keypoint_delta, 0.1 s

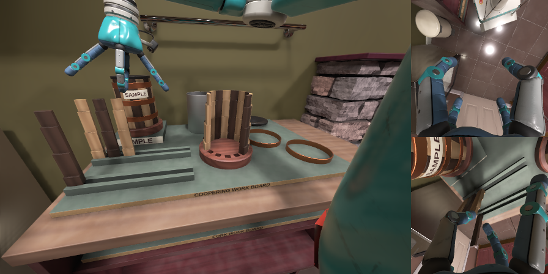R -194 35 349, -19 98 -8, 34 -1 -94, 21, tips 0 -17 123, 96 0 109, 0 17 123, -96 0 109. L -420 -29 -187, 0 100 1, 96 0 -28, 102, tips 0 58 123, 58 0 123, 0 -58 123, -58 0 123. Base. Head -46 26. Camera 253, 0 43 90, 100 0 0

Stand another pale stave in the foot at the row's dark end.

R487506496494497503482497508i500500500m500500499r500500500 L500500500505500499496500501t500500500i500500501m500500501r500500501 B500500500
